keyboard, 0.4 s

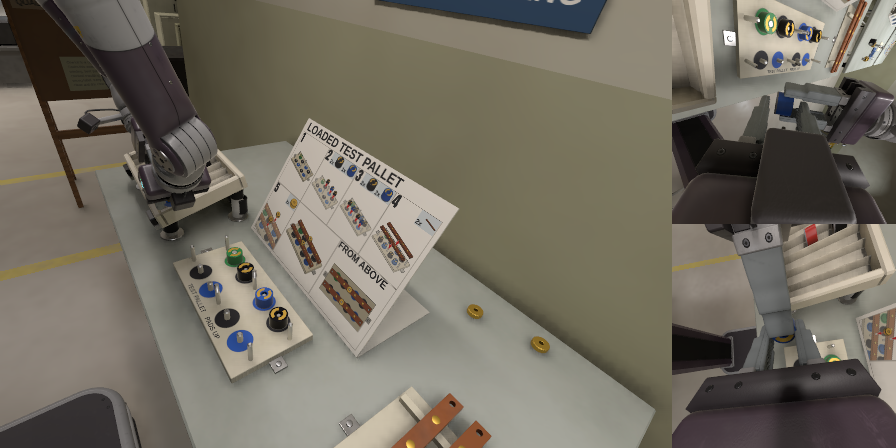R -267 350 534, -41 73 55, 80 0 60, 32. L -282 340 553, 43 69 -58, 41 -72 -55, 40. Base. Camera 514, 7 57 82, 99 -11 0

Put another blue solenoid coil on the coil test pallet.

R> d8 f6 s9 k1 l1 x10 L> a6 r7 w11 k1 q2 j1
